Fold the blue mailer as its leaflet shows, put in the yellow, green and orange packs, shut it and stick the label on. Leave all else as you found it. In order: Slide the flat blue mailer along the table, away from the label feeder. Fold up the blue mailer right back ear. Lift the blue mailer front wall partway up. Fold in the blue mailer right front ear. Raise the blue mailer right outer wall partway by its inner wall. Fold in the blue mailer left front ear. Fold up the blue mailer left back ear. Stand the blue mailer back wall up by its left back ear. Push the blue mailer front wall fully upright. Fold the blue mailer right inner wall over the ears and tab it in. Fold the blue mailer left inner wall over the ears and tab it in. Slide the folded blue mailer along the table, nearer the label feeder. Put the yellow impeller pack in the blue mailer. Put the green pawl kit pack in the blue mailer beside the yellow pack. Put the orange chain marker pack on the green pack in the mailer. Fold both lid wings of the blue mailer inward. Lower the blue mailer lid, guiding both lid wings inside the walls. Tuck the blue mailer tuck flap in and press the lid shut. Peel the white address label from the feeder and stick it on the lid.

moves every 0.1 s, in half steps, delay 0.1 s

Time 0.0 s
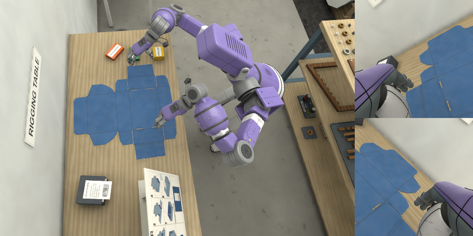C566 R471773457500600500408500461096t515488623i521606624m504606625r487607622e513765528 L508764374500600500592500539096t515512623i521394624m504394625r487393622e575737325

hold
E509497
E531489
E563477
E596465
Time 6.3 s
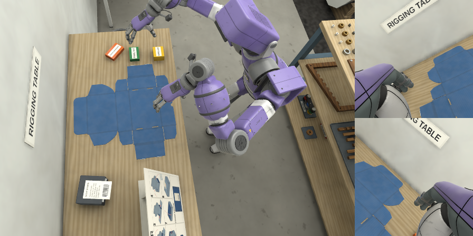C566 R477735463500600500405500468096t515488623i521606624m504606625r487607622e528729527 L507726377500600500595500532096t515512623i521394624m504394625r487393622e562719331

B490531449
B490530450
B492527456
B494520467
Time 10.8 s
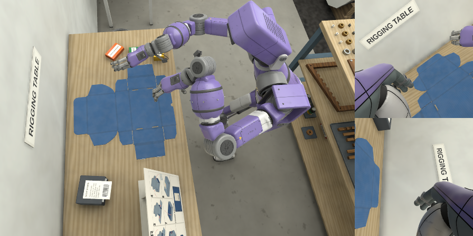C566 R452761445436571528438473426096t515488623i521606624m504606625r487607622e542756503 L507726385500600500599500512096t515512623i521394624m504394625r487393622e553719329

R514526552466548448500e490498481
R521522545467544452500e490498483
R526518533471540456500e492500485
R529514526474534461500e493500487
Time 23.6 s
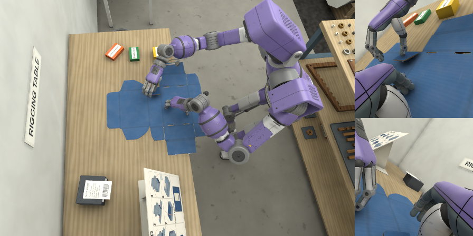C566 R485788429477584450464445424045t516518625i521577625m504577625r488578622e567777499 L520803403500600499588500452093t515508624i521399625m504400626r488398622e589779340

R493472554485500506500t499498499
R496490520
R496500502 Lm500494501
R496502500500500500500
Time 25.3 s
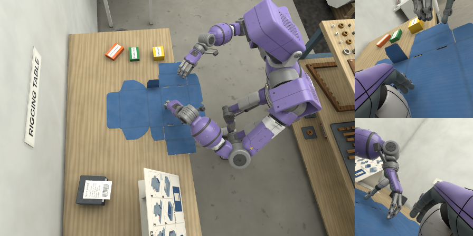C566 R535785444460573444458431441041t515519624i521575625m504575625r488576622e625779530 L517798393501600500550500413094t515508624i521399625m504398625r488398622e585769332

R595538481491498505500 L492520479502534502500
R566558474491500505500 L496528485502522500500
R537584462491500505500e565548425 L497534494500510500500
R512592453491500505500 L498532500
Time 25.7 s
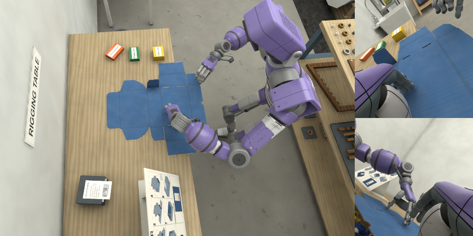C566 R554798438457567439461425446041t515519624i521575625m504575625r488576622e643781523 L515803389500600502529502404094t516509624i521399625m504399625r488398622e584769333

R483560456 L502526498498500500500t499499500
R463518469 Lm499499501
R464494483 Lt499497500
R475478489504498497500 Lt499496501m499499502
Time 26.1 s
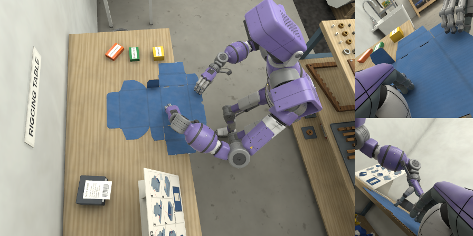C566 R549805431456564437463424447041t515519624i521575625m504575625r488576622e639789514 L515803390499600502529502404096t516510624i521399625m505400624r488398622e584769333

R481454492507498495500e447486540 Lm499498502
R479436493509500495500e465504508
R466436494509500495500e470528468 Lt498495501m499498502
R451442492511502493500t498505500e451538454
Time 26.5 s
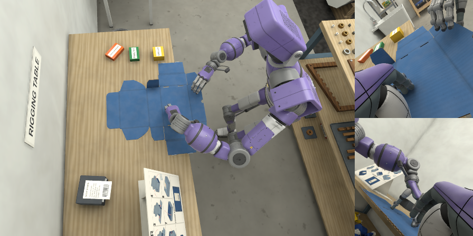C566 R545794429459570441460428443046t516513624i521575625m504575625r488576622e630790516 L515803390498600502529503404095t516509624i521399625m504399625r488398622e584770333

R439456491513502492500t498507500e425532457 Lt498495501m500498502
R431470490515500490500t498509500e408524461 Lt498495501
R427490487518500488500t498511499
R425508485520500486500t497512499 Lm502499501
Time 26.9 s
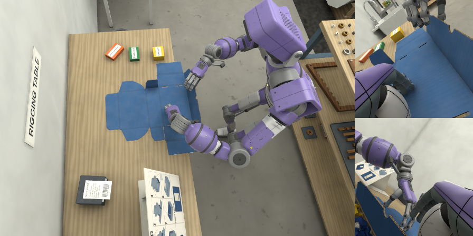C566 R532787427465579450455439435045t517515625i521575625m504575625r488576622e612795508 L515803389498600502530503405094t516508624i521399625m502398626r488398622e584770333

R428528483522500485500t497510499
R451534492518500488500t496509499 Lm503500501
R512508516496500503500 Lt497495501
R567484542476500519500t496506499 Lm503500501
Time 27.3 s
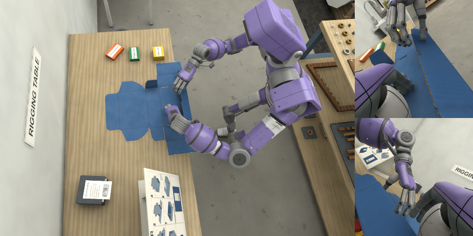C566 R525791427470585457451447431036t516523624i521575625m504575625r488576622e603794506 L515803389498600502530503405094t517508624i521399625m503398625r488398622e584770333

R591498563471500523500e650472579
R585516565476498517500t498499500e637450579 Lm503500501
R546516538487500508500t501495501e575460547 Lt496495501
R512508514t502494501 Lt496495501m503501501
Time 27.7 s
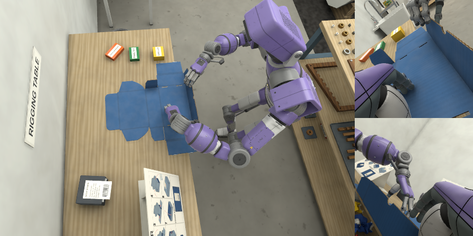C566 R540791438461573444458432440035t513525624i521575625m504575625r488575622e628787521 L515803389498600502530502405094t516508624i521399625m504398625r488398622e584770333

hold
R498502502t501497500
hold
Lm502502501
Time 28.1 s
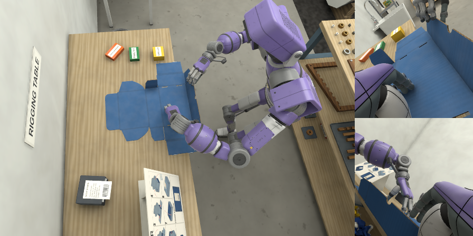C566 R541792439460572443459431441041t514519624i521575625m504575625r488575622e629786521 L515803389498600502530502405094t516508624i521399625m504398625r488398622e584770333

Lt495495501
hold
R496502498
Lm502502501
hold
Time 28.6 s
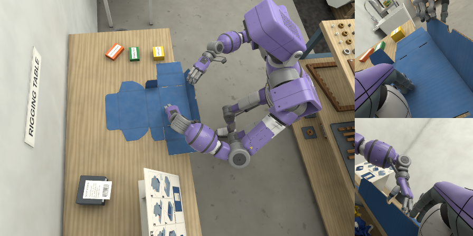C566 R541792438460572443458431441041t514519624i521575625m504575625r488575622e628786521 L515803389498600502530503405094t515507624i521399625m504398625r488398622e584770333

Lm502503501
hold
Rt501501500r500499500 Lm502503502
R490506519i500499500m500499500
R480512548500502500500
R474514567e507478525 Lm502504501
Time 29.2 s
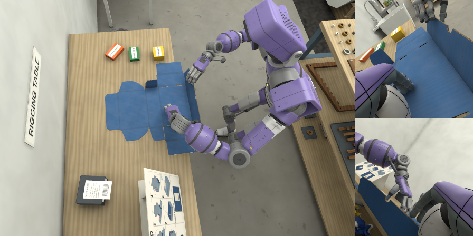C566 R538793445460572444458431441040t515519624i521574625m504574625r488575622e628784524 L515803389498600502530503405094t515507625i521399625m504398625r488398622e584770333

R471516571500502500500e511488511
R460506548502502498500e482492512
R442492513505502495500e440490517
R433484486509500493500 Lm502504502
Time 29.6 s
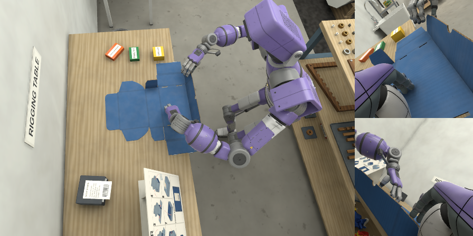C566 R530794453460573445457432441040t515519624i521574625m504574625r488575622e623781527 L515803390498600502530502405094t515508624i521399625m504398625r488398622e584770333

R434480466509500495500 Lt496495500
R450482450511496493500t499501500
R468484436513492490500 Lm502505502
R490486430516488488500t498502500
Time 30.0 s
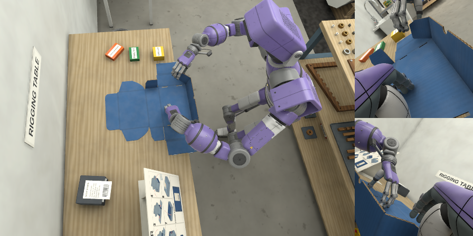C566 R520790441468581451455442432041t515518625i521574625m504574625r488575622e604781526 L515803390498600502530503405095t515508624i521399625m504398625r488398622e584770333

R513492429520486488500
R532502437522486489500t500503500
R543514447520486488500 Lt496493501
R549526458515488490500t502503499 Lm502505501
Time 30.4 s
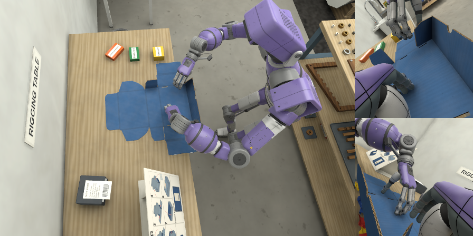C566 R528791429480590462458457420040t513519625i521574625m504574625r488575622e593782520 L515803390498600502530503405095t515508624i521399625m504398625r488398622e584770333

R552536470513492492500 Lt496493502
R519512492502500498500
R467468520487508506500t503500500e505496509
R438444549481508510500t502499501e499482524 Lt496493501
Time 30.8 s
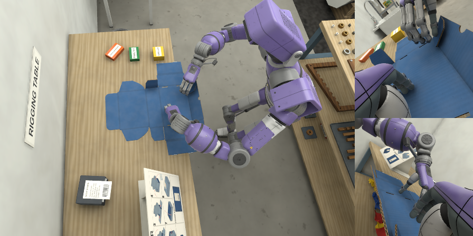C566 R530791429480590462458457420037t515522624i521574625m504574625r488575622e594783519 L515803390498600502530503405094t515508624i521399625m504398625r488398622e584770333

R433446570481504510500t501498501e502468536 Lt496493501
R453464557487502506500
R477484527494502503500t499499500
hold
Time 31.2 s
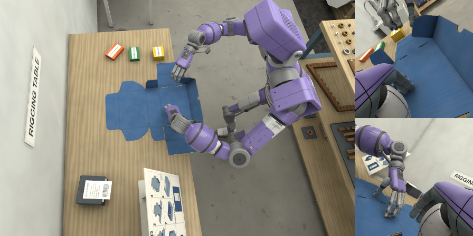C566 R520783439474585454459447426039t515520624i521574625m504574625r488575622e594778524 L515803390498600502530503405095t514508624i521399625m504398625r488398622e584769333

Lt496492501
Lm502506501
Lt497492502m502506502
hold
R498504500
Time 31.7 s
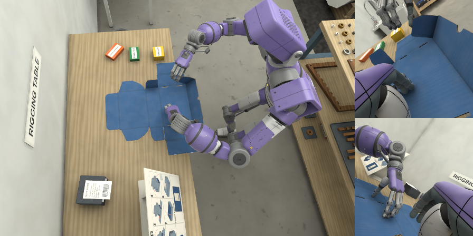C566 R520783439474585454459447426039t515520624i521574625m504574625r488575622e594778524 L515803390498600502530503405094t515508624i521399625m504398625r488398622e584770333

hold
Lt497492501
hold
hold
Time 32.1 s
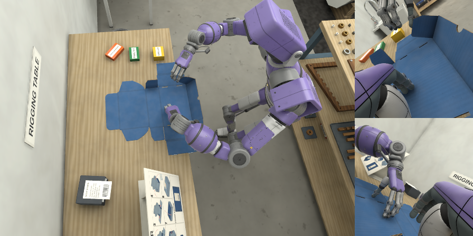C566 R520783439474585454459447426039t515520624i521574625m504574625r488575622e595778524 L515803390498600502530503405094t514508624i521399625m504398625r488398622e584769333

R521496543494490503500t500499500i500501500m500501500r500501500 Lm502507501
R544492588487480505500e572470555
R543502608487480506500e580486538 Lm501507501
R533520609487480505500 L504526498
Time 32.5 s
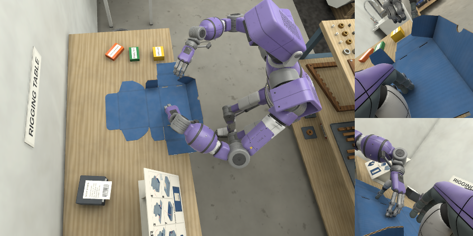C566 R527782454477581446468441426041t515519624i521575625m504575625r488575622e607775532 L515803390498600502530502405094t514508624i521399625m504399625r488398622e584770333

R517542605490482503500 Lt498491502
R504560599494484503500
R498568597496484502500
R497570594494484499500 Lt498491502
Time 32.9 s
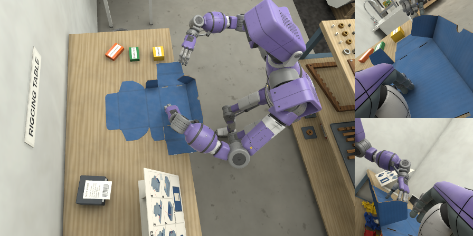C566 R530791473481577439478436427041t515519624i521575625m504575625r488575622e612778531 L515803390498600502530502405094t515508624i521399625m504399625r488398622e584770333

R496580586494486501500
R494588568494490501500 Lm501507502
R490602533492494501500
R488604499490498503500 Lt498491502
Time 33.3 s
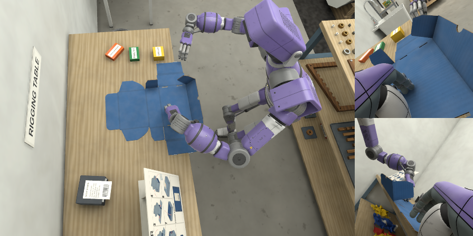C566 R529812490486572432485430430041t515519624i521575625m504575625r488575622e605781526 L515803390498600502530503405094t515508624i521399625m504399625r488398622e584770333

R496570467494498501500
R502518454500498500500e505510489
R502482464502494504500
R496460479501486510500t500497500i500502500m500503500r500503500
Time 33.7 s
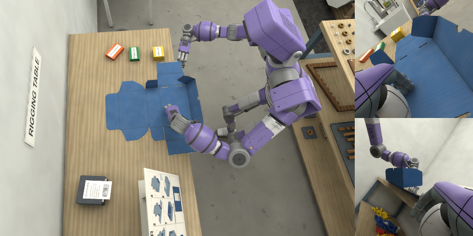C566 R529819483486569429488428432041t515519624i521575625m504575625r488575622e603785521 L515803390498600502530503405093t515507625i521399625m504398625r488398622e584770333

R492438487500476516500i500503500m500504500 Lt499492501
R488422484504464521500m500503500r500504500
R482420480509454525500i500501500 Lt499491501
R475422475513452528500t501497500i500502500m500502500r500504500
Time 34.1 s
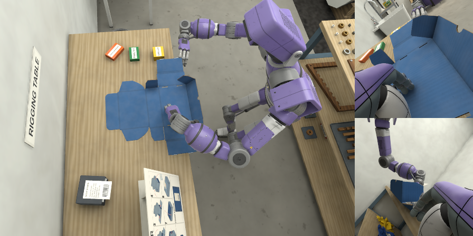C566 R528805480492569428512429431046t514516624i521578625m504578625r487578622e593780522 L515803390498600502530503405094t514508624i521399625m504399625r488398622e584770333

R464434465518466520500i500503500r500505500
R453436452523482513500
R453444442526498501500t500497500i500503500m499504500r500504500 Lm501507501
R454450434529508491500t500497500r500501500 Lt499490502
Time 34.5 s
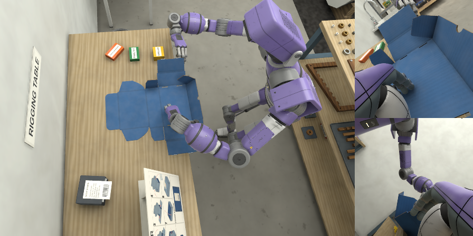C566 R519789470497580440535445425052t515514624i521581625m504580625r488583622e579774519 L515803390498600502530503404094t515508624i521399625m504399625r488398622e584770333

R454456428534516484500
R461460425535522480500i500501500m500502500
R479474425528518483500m500502500
R501494430520510488500e480492483 Lt500490502
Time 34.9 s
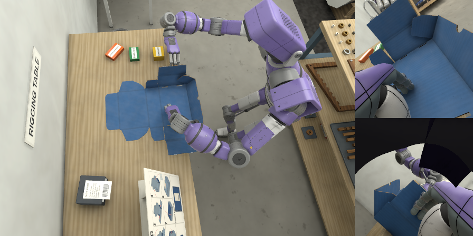C566 R512781457501591460521460411056t515511624i521582625m504582625r487583622e569769513 L515803390498600502530502404094t515508624i521399625m504399625r488398622e584769333

R510504433515506494500
R510510435513504495500
R508520436510502497500
R506520448508502499500t500497500i500503500m500504500r500502500
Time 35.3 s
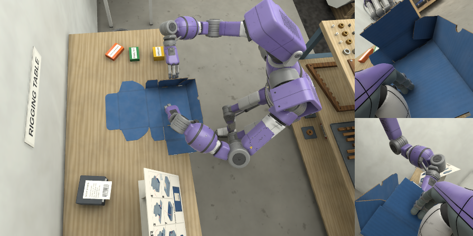C566 R514783443504595470515470406056t515511624i521582625m504583625r487583622e566769509 L515803390498600502529502404094t515508624i521399625m504399625r488398622e584769333

R500488500510504501500t500492500i500510500m500511500r500508500 Lt500489502
R496448550512508501500t500492500i500512500m500512500
R503424555518520500500m500510500
R516418538526534499500i500502500m500506500 Lt500490502
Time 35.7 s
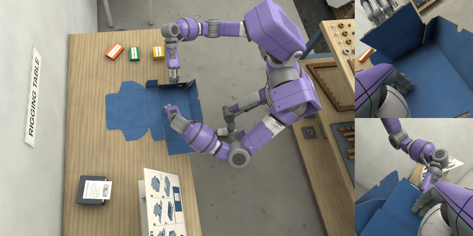C566 R515774447502598481507481402074t515504624i521592625m504594625r487591622e565764513 L515803390498600502529502404094t515508624i521399625m504399625r488398622e584769333

R521418523531542498500i500499500m500503500
R520424517529540497500i500498500m501500500
R511456507516524498500m500496500 Lt500491502
R502486502506510499500m500495500
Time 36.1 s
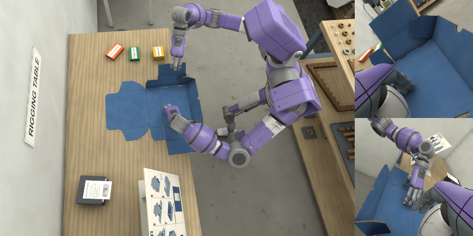C566 R519759451500600499481499402075t515503624i521591625m504595625r487591622e563754518 L515803390498600502529502404094t515508624i521399625m504399625r488398622e584769333

Rm500496500
hold
Rm500499500
R497504492500502500500t500497500i500503500m500503500r500503500 L504514497m500507502
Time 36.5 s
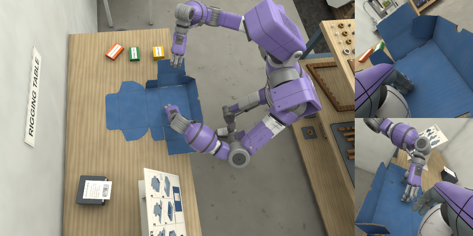C566 R519759452500600500480500402073t515503624i521591625m504591625r487591622e562754518 L515803390498600502529502404094t515508624i521399625m504399625r488398622e584769333

R497510459502520498500t500491500i500509500m500508500r500509500 L502466498
R497514429502538498500t500490500i500507501m500509500r500510500 L504418497500496498500t500493501i500504500m500507501r500503500
R498514415502544498500i500506500m500507500 L514402488506490503500t500496499i500510500m500505499r500509500
R498518413502546498500i500502500 L531418476513486508500t500494499i500512500m500509499r500512500
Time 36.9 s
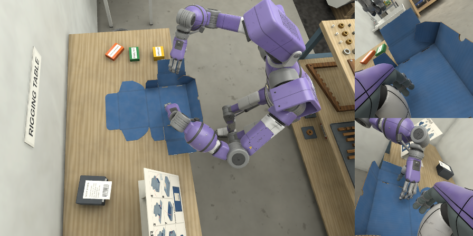C566 R518762441501600502462502408090t515494624i521599626m504599625r487600622e559756511 L515792389499600502531503405081t515499626i521401625m504405627r488400622e583765330

R496524413504546498500 L556450454526478515500t500494499i500512500m500510499r500512500
R497534421504542498500i500501500 L576476439536472518500t500492499i500512500m500512499r500512500
R501544442502530500500 L578488439534474518500t500491500i500512500m500512500r500512500e653498420
R501556462500522500500 L573490446532476518500t500490500i500511500m500507500r500512500e652474430
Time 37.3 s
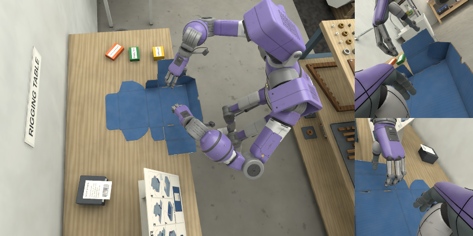C566 R518769422503600504433505426094t515492624i521601626m504601625r487602622e554759498 L530781378483596523547529416055t515490624i521419625m504420625r488417622e609766314

R499560476500514500500 L564494455528478516500t500491500i500505500m500505500r500505500
R500560486500506500500 L555498460527480513500t500498500i500503500m500503500r500504500
R500560496500502500500 L549500464525482513500t500497500e610488491
R500560500 L549500466522482515500t500493499i500506499m500503499e606528523
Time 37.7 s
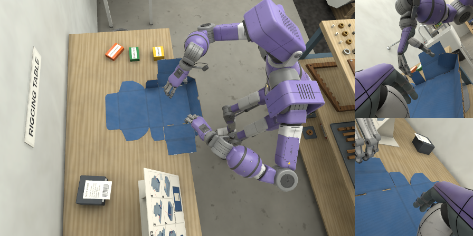C566 R518782419504600504428506431094t515492624i521601626m504601625r487602622e557765497 L542780369467587538554550432043t515483625i521425625m504425625r488424622e636760307

R500570500 L544528471520480515500t500500499i500501500m500501500e604568557
R500586500 L539566479520478517500t500499500e600586587
R500582500 L529584491518480514500
R500558502 L517580506513482512500
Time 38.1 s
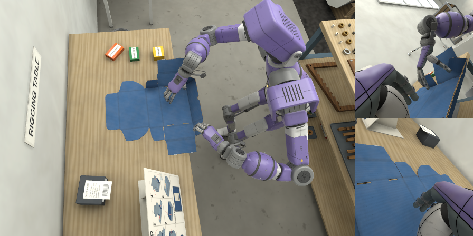C566 R518797419504600504428506431094t515492624i521601626m504601625r487602622e563772499 L549788365453577544556564448039t515481624i521427625m504426625r488425622e657776323

R500540502 L504556535507486507500
R500534500 L490528563502488502500
R502530500 L467496552498490500500
L445474518497496496500
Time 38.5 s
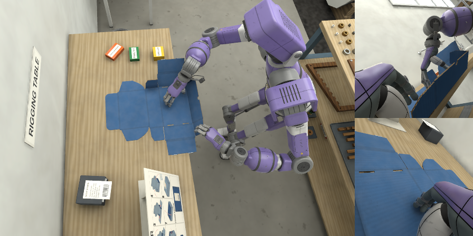C566 R518803419502600502428503431093t515492624i521601626m504600624r487602622e565775500 L549797374445572542558569456039t515480624i521426625m504426625r488425622e658782330

Rm500502502 L431470502495500491500
R502524502 L427474507495500491500
Rm500504503 L436478529493504491500
L448480550489508489500e408522513
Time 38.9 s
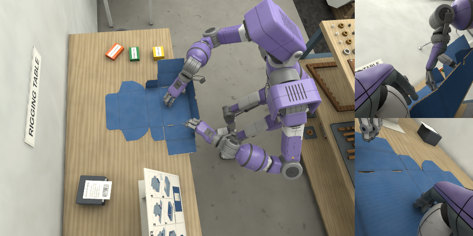C566 R518803418500600501428501431092t515492624i521600626m504599624r487602622e566775500 L533791378450578539562563453040t515482625i521426625m504426625r488425622e640783324

Ri500501499m500505503 L466484566486512484500
L489492571484514480500
Rm500506502 L510502568484514482500
L526514566486514484500t501497499
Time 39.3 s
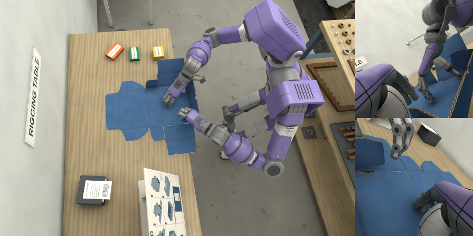C566 R518803418500600501428500431093t515492624i521601625m504599625r487602622e566775500 L531789393464588533564548440041t514482625i521426625m504426625r488425622e622786328

Rm500507502 L536526555488512486500
Rm501508502 L541536543489508489500
L513510508498500498500t502499500
Ri500500501m500509502 L472464468511492509500
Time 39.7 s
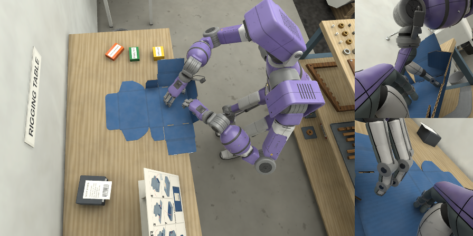C566 R518803419499600501428500431093t515492624i521601625m504599625r487602622e566775500 L538794401472592528564540434037t514478624i521426625m504426625r488425622e621788331

L452442432516492514500t502501501e506478470
L458448412516496514500t501502501
Rm500510501 L474468432511498509500t500502500
L486486468
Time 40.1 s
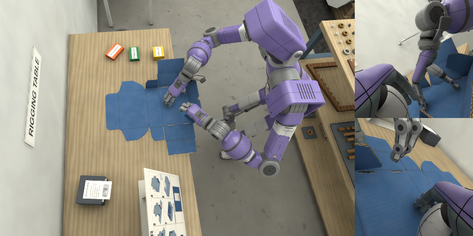C566 R518803419499600501428500431093t515492624i521601626m504599626r487602622e566775500 L530783386462585536562553441039t516480624i521426625m504426625r488425622e623782324

hold
Rm500511500
Rm500511500
Rm500512500
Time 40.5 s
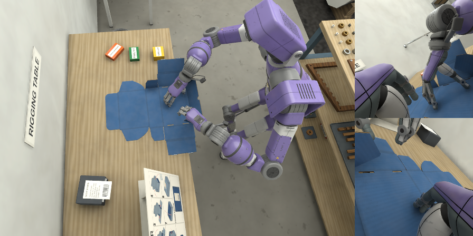C566 R518803419499600501428500431093t515492624i521601626m504600626r487602622e566775500 L530782385462585537562553442039t515481624i521426625m504426625r488425622e623782323

L496504500
L494506499
Rm500512499
hold
Rm500513499
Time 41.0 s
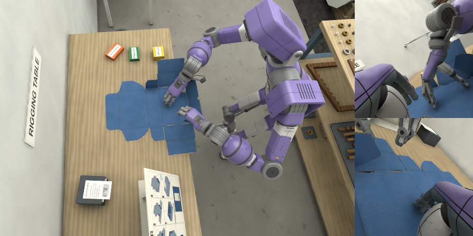C566 R518803419499600501428500431093t515492624i521601626m504600625r487602622e566775500 L529783385462585537562553442039t515481624i521426625m504426625r488425622e623782324

hold
L491500493502500502500t500503500i500497500m500497500r500497500
R502524500505500495500m500513500 L464488463509504509500i500496500m500496500
R502522500504500500500 L434478432516508514500e472492497
R502518500504500502500 L415490421516510514500e452502514
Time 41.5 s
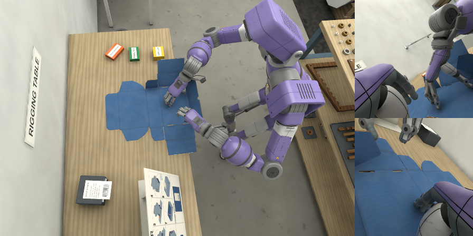C566 R518803419497600500427498431095t515492624i521601626m504603625r487602622e567776501 L524781380459581541558558443045t515483624i521423625m504423625r488423622e620781323

R502516500503500504500t500503501i500502500m500504500 L406512426512508514500
R504512502499500508500t501512503i500498501m500492501 L405530436511506511500
R505510505499500510500t501521504i500493502m500487501 L406542442507504507500
R505510505499500512500t501530503i500488502m500485501 L416546449505502507500
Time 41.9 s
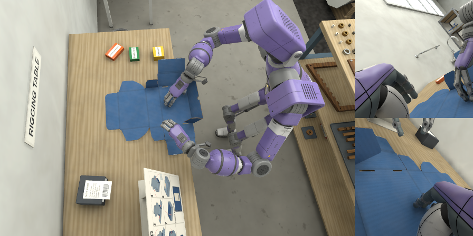C566 R518803419492600501427494431096t514492624i521601626m504609625r487602622e568776502 L504784365455572552548569446046t515484624i521422625m504422625r488422622e603781330

R504510502496500514500t501530503i500488503m500488501 L432548460505502505500
R502510502494500513500 L458556477503502504500
R500512500497498512500t502517501i500496501m500497500 L482560496502500502500
Rt502507501i500501500m500500499 L494544513
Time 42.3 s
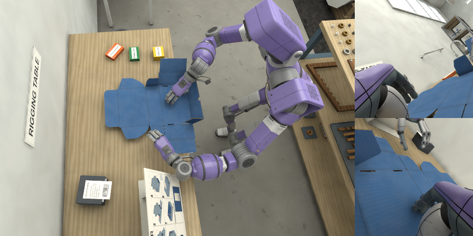C566 R519802419483599499428487432074t514505627i521591628m504597626r487602622e571777504 L492794359453568556544573448046t515484624i521422625m504422625r488422622e592780337

R498516500498500504500t501500500i500504499m500502500 L497520526
Rt501497500i500506499m500503500 L498508532
R496516502500500500500t501495499i500508498m500503500 L498504530
R494520501501500488500t501495499m500503500 L499498522
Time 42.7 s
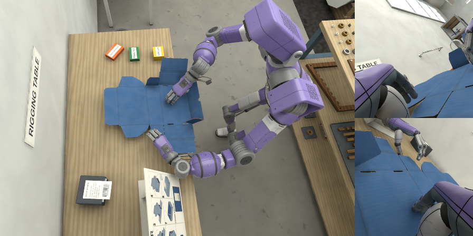C566 R519802419481598498429485431077t514503627i521592628m504598626r487602622e571778504 L492798364453568556544573448046t515484624i521422625m504422625r488422622e593782339

R492524501505500476500t501497499i500505499m500502500 L501492512
R492528503508500469500 L500490504
R494530503506500470500t501497500i500504499 L497488506
R498526504504500482500t501495499i500503499m500502500 L497472522496500498500
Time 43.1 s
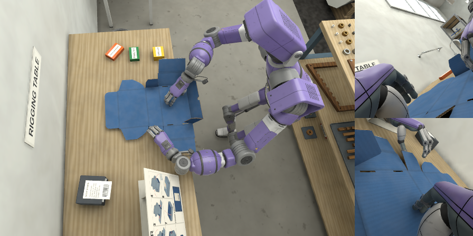C566 R517803418500600502428502431082t514500626i521597627m504598624r487602622e565775500 L492796367453568556545573448047t515485624i521422625m504422625r488422622e594783339

Rt501496499i500503499 L495456542495500495500
Rt500497499 L491460555493500493500t500499501
Rt500497500i500504499 L484474565489500491500
L480496566484500486500
